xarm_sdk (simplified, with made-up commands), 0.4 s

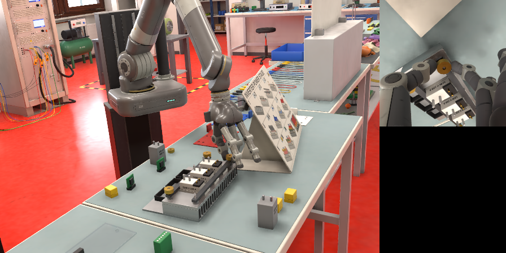R 591 114 79, 16 1 -99, 98 9 16, 23, tips 0 -23 176, 30 102 173, 0 24 179, -30 97 175. Base. Camera 1642 -448 606, -87 36 -34, 41 91 -8
arm.set_servo_cartesian([591.3, 113.6, 79.0, 170.5, 0.2, 95.5])
arm.set_gripper_position(131)
arm.move_thumb(0.0, -23.0, 175.7)
arm.move_index(30.3, 102.3, 173.3)
arm.move_middle(0.0, 23.8, 178.7)
arm.move_ring(-30.3, 97.3, 174.8)
base.move(0.0, 0.0, 0.0)

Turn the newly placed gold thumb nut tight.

arm.set_servo_cartesian([592.3, 112.7, 79.3, 170.7, 0.3, 129.5])
arm.set_gripper_position(46)
arm.move_thumb(0.0, -16.5, 173.7)
arm.move_index(30.3, 119.7, 160.9)
arm.move_middle(0.0, 11.2, 174.6)
arm.move_ring(-30.3, 120.5, 160.4)
